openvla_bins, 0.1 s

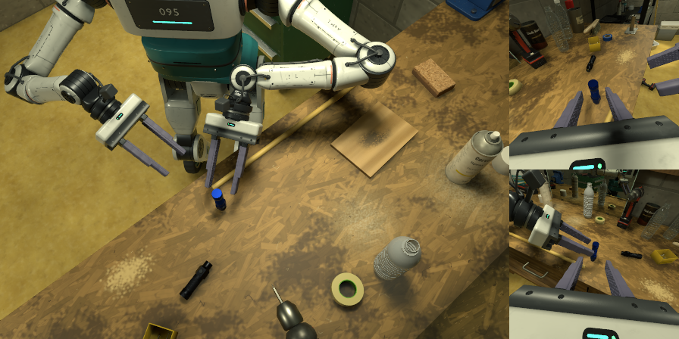R -195 -20 907, 74 62 24, -54 77 -34, 54. L -80 39 931, -21 96 19, -95 -25 18, 54. Camera 934, -6 -43 -90

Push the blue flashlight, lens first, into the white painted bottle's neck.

128 128 128 128 128 128 108 126 135 132 128 128 128 108
